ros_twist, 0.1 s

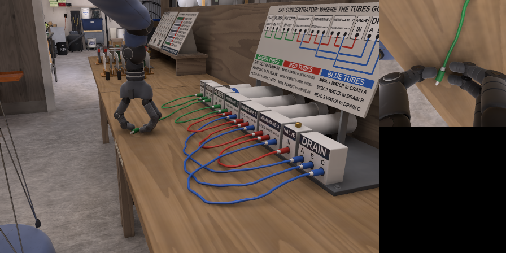R 522 -552 6, -1 0 -100, 69 -72 0, 22, tips 0 -23 159, 15 22 160, -15 21 160. Base. Camera 64 -1558 391, 53 79 -32, 83 -56 0

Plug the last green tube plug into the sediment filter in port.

twist: {linear: {x: -0.004, y: 0.000, z: -0.006}, angular: {x: 0.00, y: 0.00, z: 0.00}}
gripper: {position: 0.022}
thumb: {thumb_x: 0.000, thumb_y: 0.000, thumb_z: 0.000}
index: {index_x: 0.000, index_y: 0.000, index_z: 0.000}
middle: {middle_x: 0.000, middle_y: 0.000, middle_z: 0.000}
cmd_vel: {linear: {x: 0.000, y: 0.000}, angular: {z: 0.00}}
